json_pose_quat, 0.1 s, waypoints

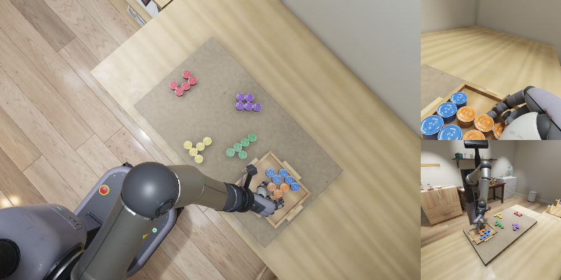R 474 -371 46, 59 -10 -80, -16 -99 0, 30, tips 12 10 105, 13 67 105, 5 38 53, -9 37 46. Base. Camera 381 -213 998, 11 8 -99, 61 -79 1
{"arm": {"position": [0.474, -0.371, 0.046], "rotation": [0.026, 0.945, -0.079, 0.317], "gripper": 0.030, "thumb": [0.012, 0.010, 0.105], "index": [0.013, 0.067, 0.105], "middle": [0.005, 0.038, 0.053], "ring": [-0.009, 0.037, 0.046]}, "base": [0.000, 0.000, 0.000]}

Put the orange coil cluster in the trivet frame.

{"arm": {"position": [0.474, -0.369, 0.046], "rotation": [0.027, 0.945, -0.081, 0.317], "gripper": 0.015, "thumb": [0.014, 0.023, 0.103], "index": [0.014, 0.055, 0.104], "ring": [-0.009, 0.036, 0.047]}}
